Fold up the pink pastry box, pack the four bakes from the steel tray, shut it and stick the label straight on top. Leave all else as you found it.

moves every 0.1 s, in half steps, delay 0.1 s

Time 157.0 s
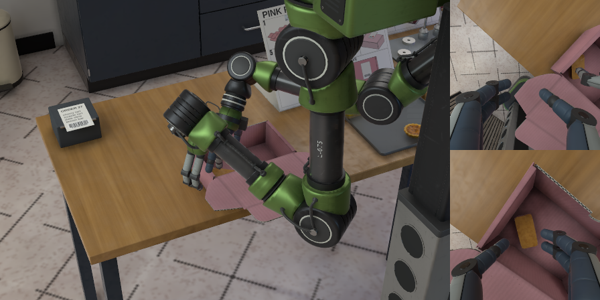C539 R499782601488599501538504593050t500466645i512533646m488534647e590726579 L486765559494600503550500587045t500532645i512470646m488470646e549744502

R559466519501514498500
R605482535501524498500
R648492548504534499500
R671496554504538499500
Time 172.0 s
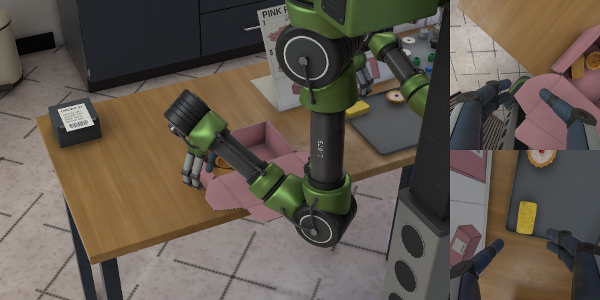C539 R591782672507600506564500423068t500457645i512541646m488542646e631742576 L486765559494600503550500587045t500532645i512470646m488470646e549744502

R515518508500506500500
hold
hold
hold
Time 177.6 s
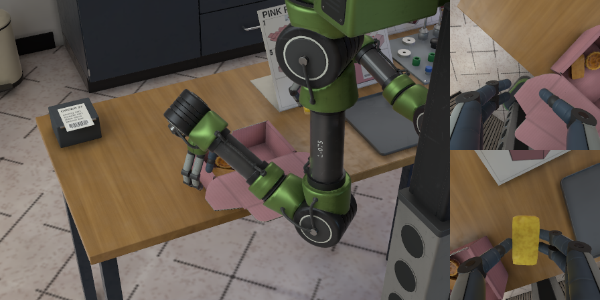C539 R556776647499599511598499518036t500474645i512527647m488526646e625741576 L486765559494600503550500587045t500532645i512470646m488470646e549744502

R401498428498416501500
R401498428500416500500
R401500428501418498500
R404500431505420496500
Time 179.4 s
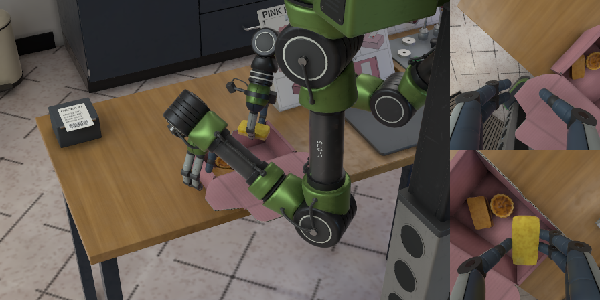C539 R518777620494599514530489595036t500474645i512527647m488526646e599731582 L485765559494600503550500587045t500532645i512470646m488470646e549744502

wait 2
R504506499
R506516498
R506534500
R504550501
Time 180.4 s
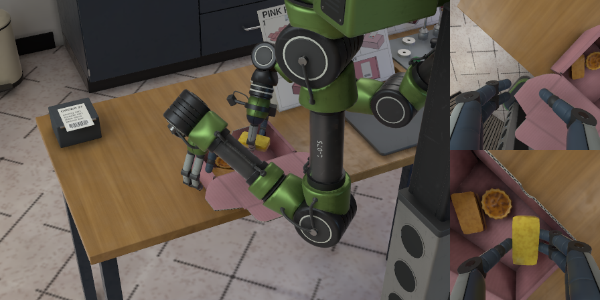C539 R519789621494599514530489595036t500474645i512527647m488526646e599731581 L485765559494600503550500587045t500532645i512470646m488470646e549744502

R502544499
R502532499
R502518499
hold
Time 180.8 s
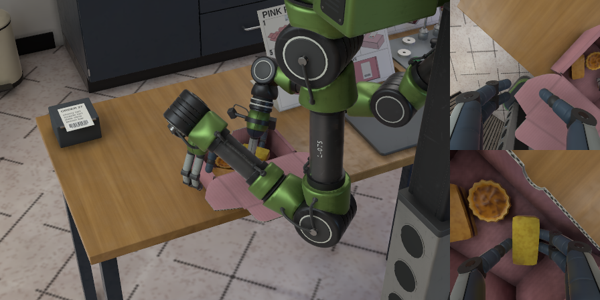C539 R519798621494599514530489595036t500474645i512527647m488526646e599731582 L485765559494600503550500587045t500532645i512470646m488470646e549744502

hold
hold
Rt500502500i500497499m500499500
Rt500501500i500499500m500499500
Rt500498500i500502500m500502500
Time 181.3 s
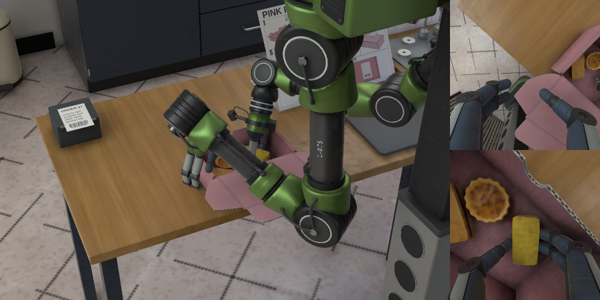C539 R519799621494599514530489595036t500474645i512528647m488526646e599731582 L485765559494600503550500587045t500532645i512470646m488470646e549744502

Rt500497500i500503500m500503500
Rt500496500i500504500m500505500
Rt500493500i500506500m500506500
R502500499i500504500m500506500
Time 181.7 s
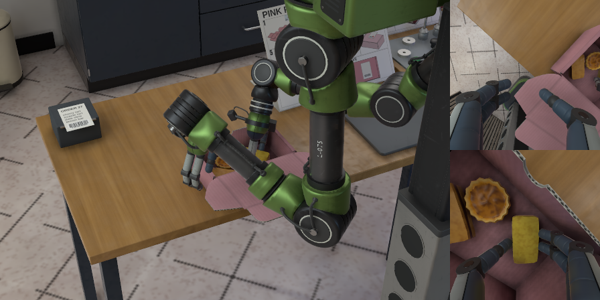C539 R519799621494599514530489595043t500470645i512531647m488529646e599731582 L485765559494600503550500587045t500532645i512470646m488470646e549744502

hold
Rt500498500
Rt500498500
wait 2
Rt500498501
R501498498
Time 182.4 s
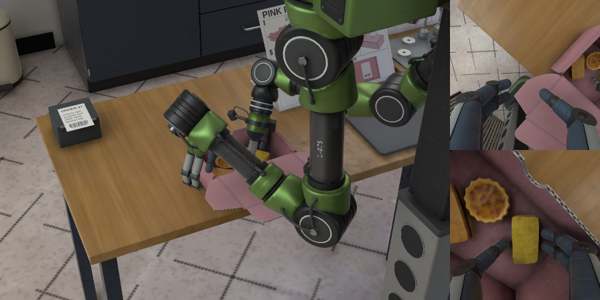C539 R519799621494599514530489595052t500465645i512534647m488534646e599731582 L485765559494600503550500587045t500532645i512470646m488470646e549744502

R501490498
R501476498t500498500
R502454499
R502434499t500500499
R502416499t500501500
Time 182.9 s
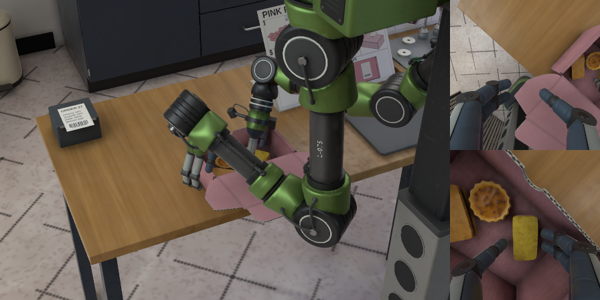C539 R519796621494599514530489595054t500463646i512534647m488534646e599731582 L485765559494600503550500587045t500532645i512470646m488470646e549744502

R502402499t500501500
R507408502500504500500
R514432506498508501500
R544462523494520502500
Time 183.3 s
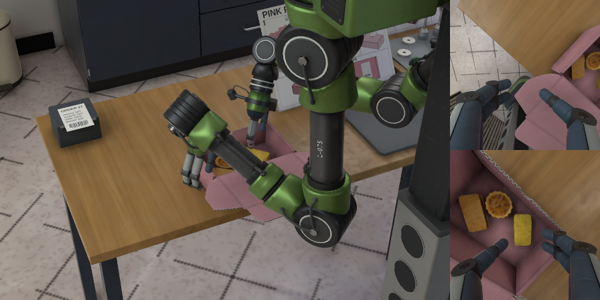C539 R519781621493599514530489595053t500464646i512534647m488534646e599731581 L485765559494600503550500587045t500532645i512470646m488470646e549744502

R585484551489540505500
R627494576486558508500
R653496592486568508500
R662498596490568507500
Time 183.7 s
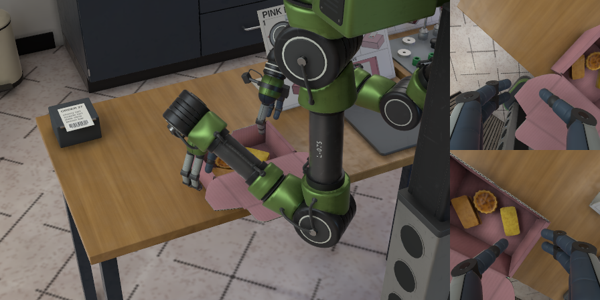C539 R530776628493599510548494587053t500464646i512534647m488534646e607734582 L485765559494600503550500587045t500532645i512470646m488470646e549744502

R664498597495566504500
R664500597498564501500
R664498597500560500500
R662500598502556499500
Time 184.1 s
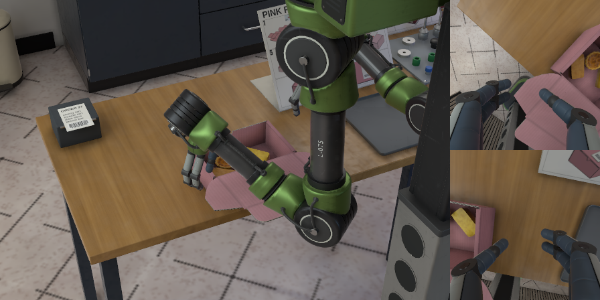C539 R558776645493599508578501562053t500464646i512534647m488534646e622739581 L486765559494600503550500587045t500532645i512470646m488470646e549744502

R663498600501550498500
R665500599501546498500
R665498599501542498500
R662502598501542498500
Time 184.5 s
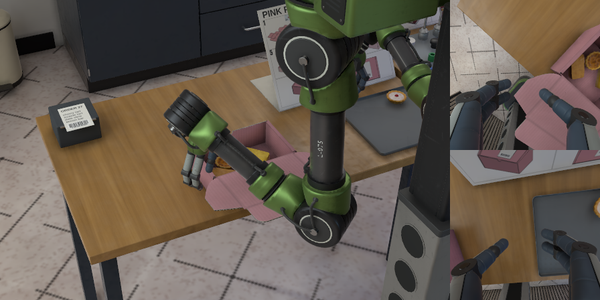C539 R586776662496599509594501534053t500464646i512534647m488534646e631740583 L486765559494600503550500587045t500532645i512470646m488470646e549744502

R655504594501542498500
R643516587501542498500
R627532576501540498500
R603544563501534498500
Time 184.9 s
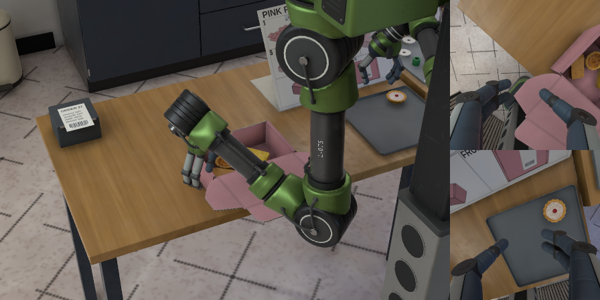C539 R613777678498599510600501510053t500464646i512534647m488534646e637738590 L486765559494600503550500587045t500532645i512470646m488470646e549744502

R578546547501526498500
R548536530501518498500
R525522514
R507510504502504499500
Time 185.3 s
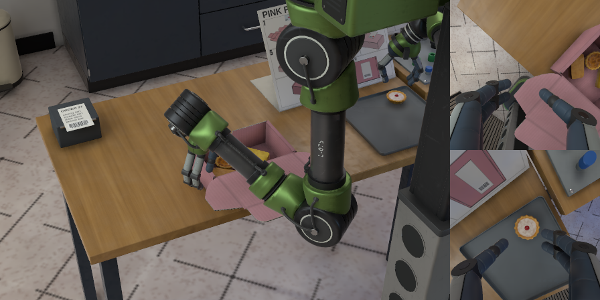C539 R628784688501600510600500492053t500464646i512534647m488534646e642735595 L486765559494600503550500587045t500532645i512470646m488470646e549744502

hold
hold
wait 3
R497498497
R496498495
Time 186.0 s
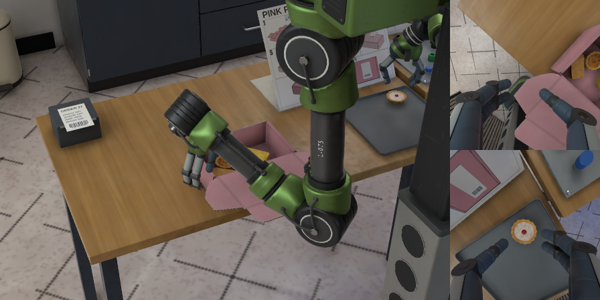C539 R629786689501599510600500491053t500464646i512534647m488534646e642735595 L486765559494600503550500587045t500532645i512470646m488470646e549744502

hold
hold
hold
R500508500t500496500i500505500m500504501
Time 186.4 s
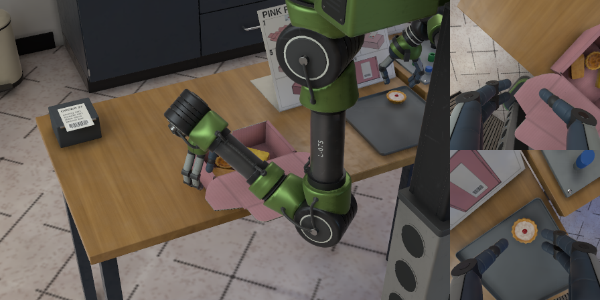C539 R628786688501599511600500491053t500464646i512534647m488534646e642736595 L486765559494600503550500587045t500532645i512470646m488470646e549744502

R500518500t500491500i500510500m500510501
R500526500m500509500
R500530500
R498532501
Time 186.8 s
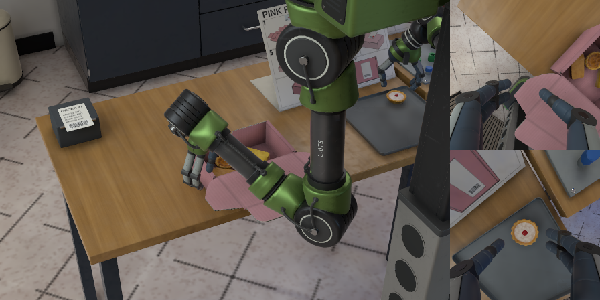C539 R628789689501599510600500491069t500457646i512542647m488542647e642736595 L486765559494600503550500587045t500532645i512470646m488470646e549744502

R498534501
R500536500
R499536498
R499534498
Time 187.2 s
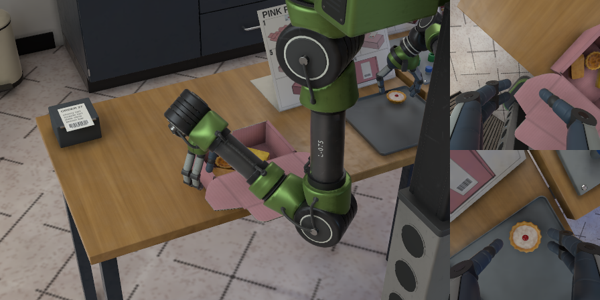C539 R628795689501599510600500491071t500455646i512544647m488544646e642735595 L486765559494600503550500587045t500532645i512470646m488470646e549744502

R499530498
R499520498
hold
hold
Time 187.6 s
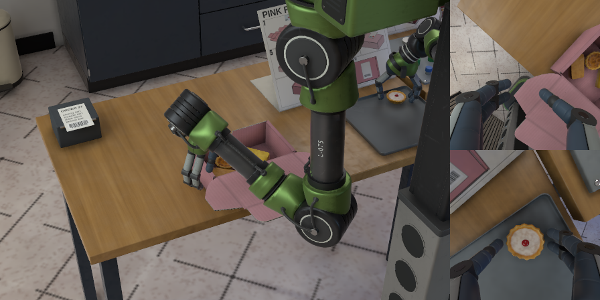C539 R628800689501599510600500490071t500455646i512544647m488544646e642735596 L486765559494600503550500587045t500532645i512470646m488470646e549744502

R501502498
Rm500500501
Rt500504500i500496500m500495501
Rt500512500i500488500m500488501
Rm500488500
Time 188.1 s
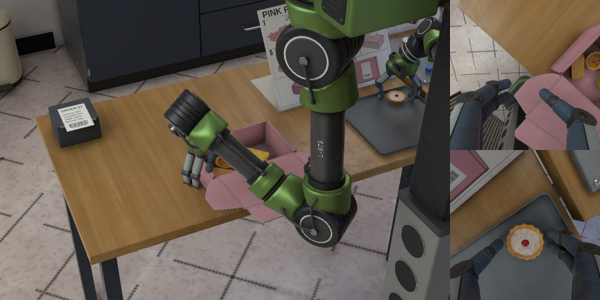C539 R628800689502599510600499491068t500457646i512542647m488543646e642735596 L486765559494600503550500587045t500532645i512470646m488470646e549744502

Rt500511500i500489500m500488500
Rt500501500i500499500m500494500
Rt500503499i500496499m500501500
Rt500505499i500494499m500501500
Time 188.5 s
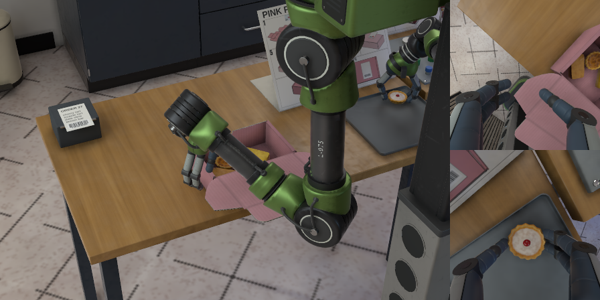C539 R628800689502599510600499491053t500465646i512535647m488535646e642735596 L486765559494600503550500587045t500532645i512470646m488470646e549744502

hold
Rt500506499i500493499m500498500
Rm500497500
hold
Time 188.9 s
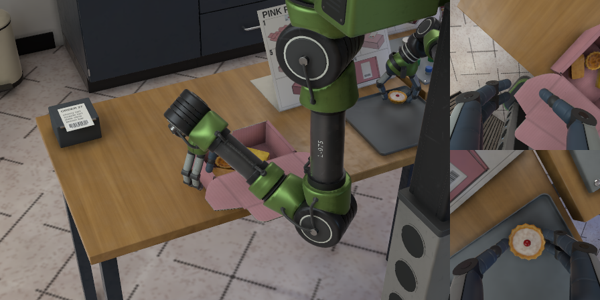C539 R628800689502599510600499491051t500467645i512535647m488536646e642735596 L486765559494600503550500587045t500532645i512470646m488470646e549744502

Ri500492499
Rm500497500
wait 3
R499500498
R499488498
R499474498
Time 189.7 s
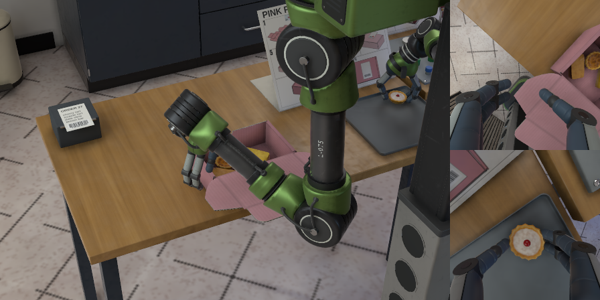C539 R628800689502599510600499491049t500468645i512533647m488536646e642735596 L486765559494600503550500587045t500532645i512470646m488470646e549744502

R499456498t500505499m500497500
R496446495
R478438481500498500500
R454434461500494500500
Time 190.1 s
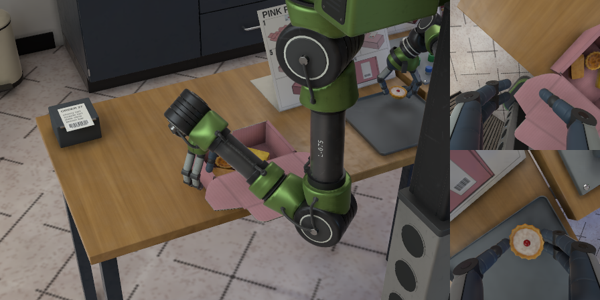C539 R628794689501599511600500491048t500468645i512533647m488533646e642735595 L486765559494600503550500587045t500532645i512470646m488470646e549744502

R422432437500488500500
R398434418500486500500
R379446403498484501500
R368458394498482501500
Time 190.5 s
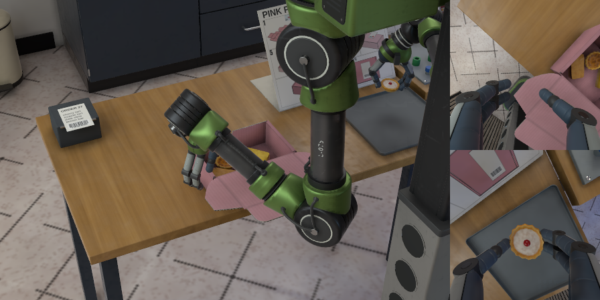C539 R617783680501599511600500496047t500469645i512532647m488533646e638739588 L486765559494600503550500587045t500532645i512470646m488470646e549744502

R360472388498480501500
R357478384500480500500
R355486383501480502500
R353490383499480502500
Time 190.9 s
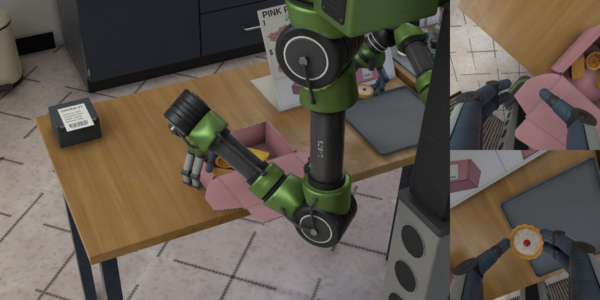C539 R594777662500599511600499507047t500469645i512532647m488533646e634742576 L486765559494600503550500587045t500532645i512470646m488470646e549744502

R353494383499480502500
R353494383499480502500
R352496381499480502500
R353498383499480502500
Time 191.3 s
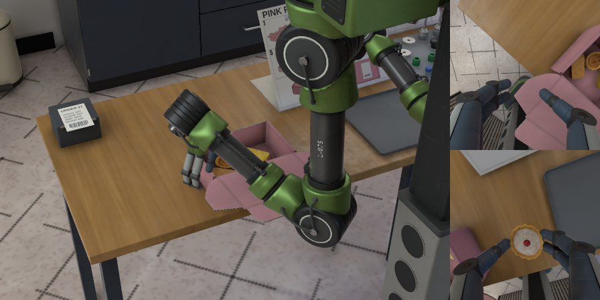C539 R569776642499599511598499518047t500469645i512532647m488533646e631743569 L486765559494600503550500587045t500532645i512470646m488470646e549744502

R355500385499480502500
R359502388499480504500
R369504396498482507500
R380506405496484509500
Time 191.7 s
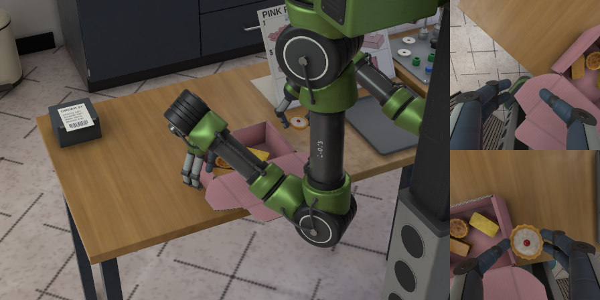C539 R544776622497599510595500530047t500469645i512532647m488533646e625743567 L486765559494600503550500587045t500532645i512470646m488470646e549744502

R399508420496486509500
R418506436496488509500
R449504458
hold
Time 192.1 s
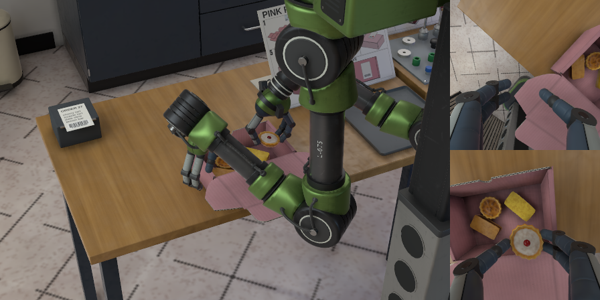C539 R525777608492599508592504538047t500469645i512532647m488533646e618741567 L485765559494600503550500587045t500532645i512470646m488470646e549744502

hold
Rt500504500i500494499m500497500
hold
hold
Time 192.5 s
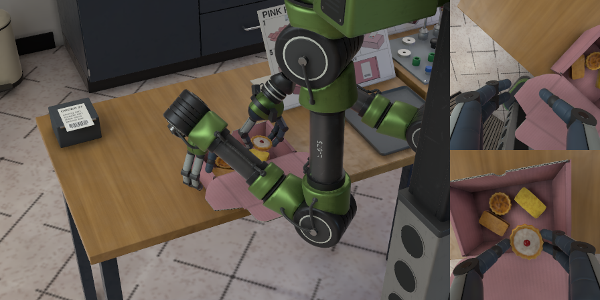C539 R522777605491599507592506539047t500469645i512532647m488533646e617741567 L486765559494600503550500587045t500532645i512470646m488470646e549744502

hold
hold
R504500501
Rt500506499i500494499
hold
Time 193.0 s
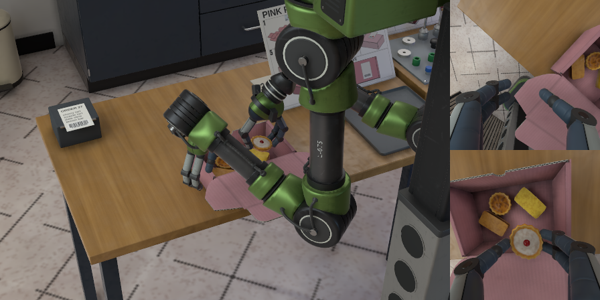C539 R522777605490599507592506539046t500469645i512532647m488532646e617741567 L485765559494600503550500587045t500532645i512470646m488470646e549744502

hold
R500506500
R499518502
R499536502
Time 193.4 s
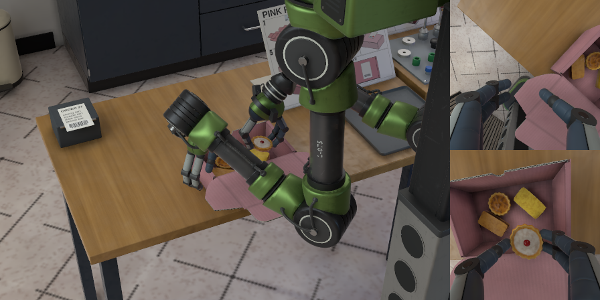C539 R522778605490599507592506539046t500469645i512532647m488532646e617741567 L486765559494600503550500587045t500532645i512470646m488470646e549744502

R499552502
R502570499
R502578499
R502572499
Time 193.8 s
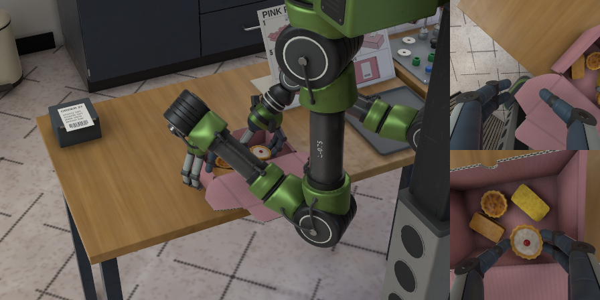C539 R522788606491599507592506539045t500469645i512532647m488532646e618741567 L485765559494600503550500587045t500532645i512470646m488470646e549744502

R502558499
R502544499
R504532499
R502520499
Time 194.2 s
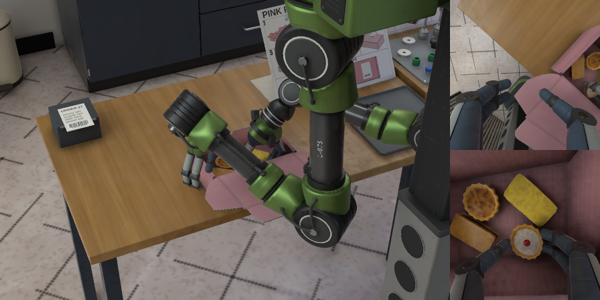C539 R522798606491599507592506539045t500470645i512532647m488532646e618741566 L485765559494600503550500587045t500532645i512470646m488470646e549744502

hold
hold
hold
Rt500502500i500497500m500498500
Rt500499500i500499500m500500501
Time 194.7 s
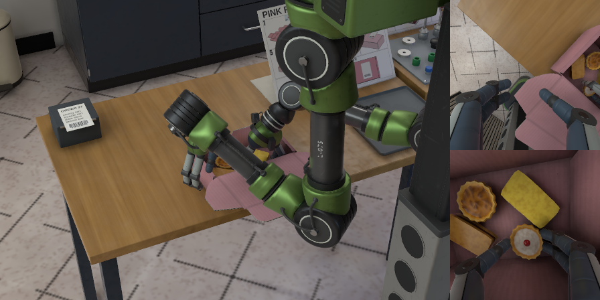C539 R522800606491599507592506539045t500470645i512532647m488532646e618741566 L486765559494600503550500587045t500532645i512470646m488470646e549744502

Rt500498500i500502500m500502500
Rt500497500i500503500m500503500
Rt500497500i500504500m500505500
Rt500491500i500508500m500510500
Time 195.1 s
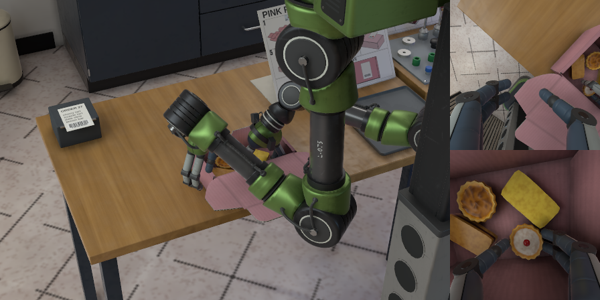C539 R522800606491599507592506539050t500467645i512534647m488533646e618741566 L486765559494600503550500587045t500532645i512470646m488470646e549744502

Rm500512501
R504500499m500513501
Rm500511501
Rm500510500
